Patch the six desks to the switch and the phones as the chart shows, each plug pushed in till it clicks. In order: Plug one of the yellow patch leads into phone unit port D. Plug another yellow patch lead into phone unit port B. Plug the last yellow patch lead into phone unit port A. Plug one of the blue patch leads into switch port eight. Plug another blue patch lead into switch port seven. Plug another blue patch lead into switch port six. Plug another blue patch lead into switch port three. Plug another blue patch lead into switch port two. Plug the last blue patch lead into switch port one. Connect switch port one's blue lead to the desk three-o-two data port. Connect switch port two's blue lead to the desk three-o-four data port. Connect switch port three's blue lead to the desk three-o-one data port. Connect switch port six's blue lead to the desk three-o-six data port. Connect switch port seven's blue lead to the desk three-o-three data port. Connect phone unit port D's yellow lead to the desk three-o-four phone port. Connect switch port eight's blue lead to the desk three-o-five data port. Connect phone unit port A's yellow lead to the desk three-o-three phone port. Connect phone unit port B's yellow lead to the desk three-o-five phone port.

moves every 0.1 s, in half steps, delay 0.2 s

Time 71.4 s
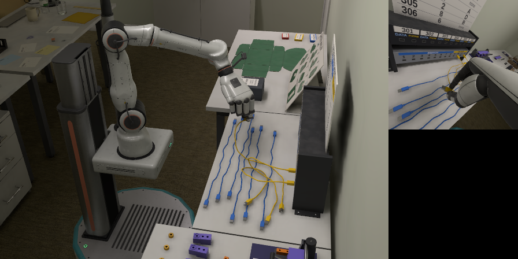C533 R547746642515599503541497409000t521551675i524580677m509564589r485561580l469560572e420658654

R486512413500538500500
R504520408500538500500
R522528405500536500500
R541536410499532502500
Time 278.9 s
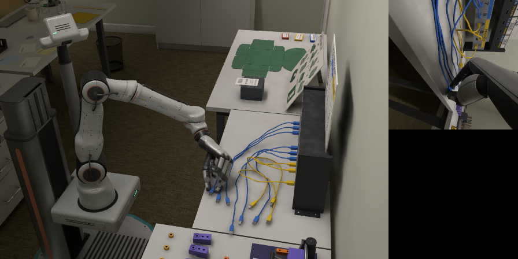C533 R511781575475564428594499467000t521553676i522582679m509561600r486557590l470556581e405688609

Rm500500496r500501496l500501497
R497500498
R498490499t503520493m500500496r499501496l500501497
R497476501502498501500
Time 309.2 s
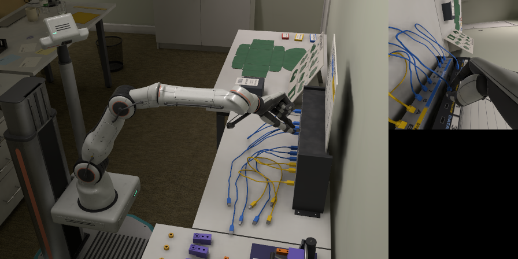C533 R586735606575565484523497597000t522552677i523581679m509564589r485561579l469560572e432699599

R492498497
R493494496t502518494i504481493
R496492495t501512496i502487495
R500494496t501511497i501489496
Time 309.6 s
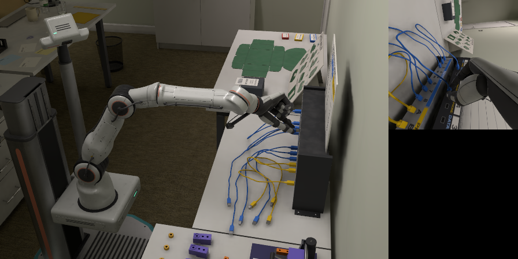C533 R586735606575564484523497597000t522552677i523581679m509564589r485561579l469560572e431698599

R504498498
R506498499
R504496498t501512496i502487496
Rt501515496i502486496
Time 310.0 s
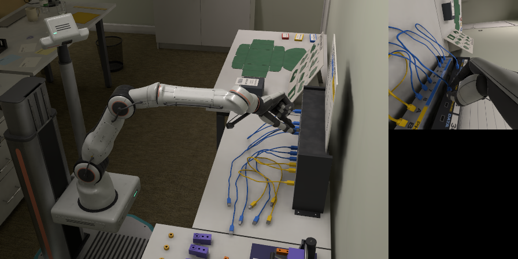C533 R586735605575565484523497597000t522551677i523581679m509564589r485561579l469560572e432698599

Rt501517495i503484495
Rt501518494i503482494
Rt501521493i503479492
R498500499t501522493i503478492
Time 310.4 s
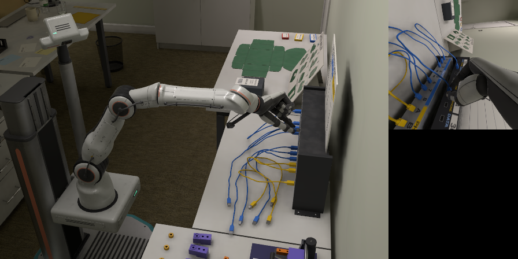C533 R586734605575565484523497597000t522552677i523581679m509564589r485561579l469560572e432699599

R493500500t501521493
R490502501
R493504500t502518494i503480493
R498504499t501512496i501487495
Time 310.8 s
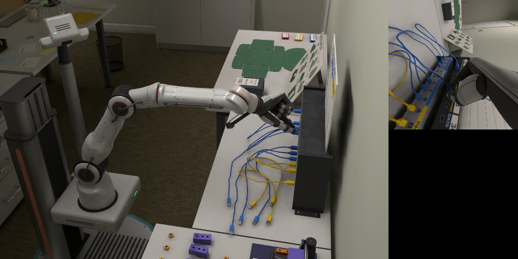C533 R586735605575564484523497597000t522552677i523581679m509564589r485561579l469560572e432698599

R503502499t501511497i501489497
R504498498
R504496498
R504496498t501511497
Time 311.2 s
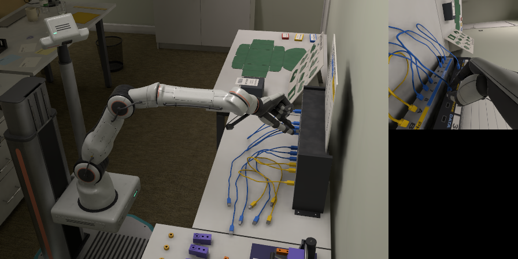C533 R586736605575564484523497597000t522552677i523581679m509564589r485561579l469560572e431698599

hold
Rt501513496i502486495
Rt501515495i502484494
Rt502518494i503482493
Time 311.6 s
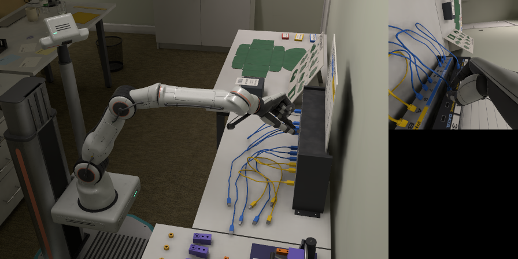C533 R586736605575565484523497597000t522552677i523582680m509564589r485561579l469560572e432699599

Rt502520493i503480493
R501500498t502522492i504478492
R504500498t501520493i503480493
R507500497t501521493i503478492
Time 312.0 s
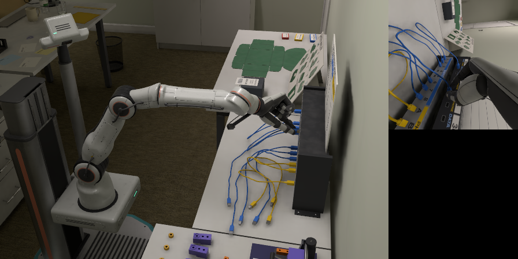C533 R587736605575564484523497597000t522552677i523581679m509564589r485561579l469560572e433699599

R507500497i503477492
hold
hold
hold
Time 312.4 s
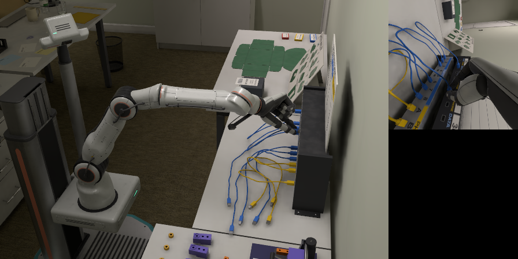C533 R588736605575565484523497597000t522553677i522581679m509564589r485561579l469560572e434699598

R504500498
R507500497
hold
hold
hold
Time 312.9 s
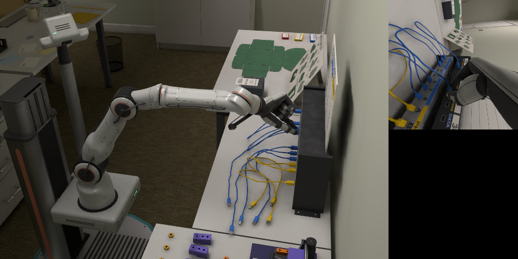C533 R588736605575565484523497597000t523552677i522581679m509564589r485561579l469560572e434700598

R499502497
R497502498
R496500495
R498500492
R498500492
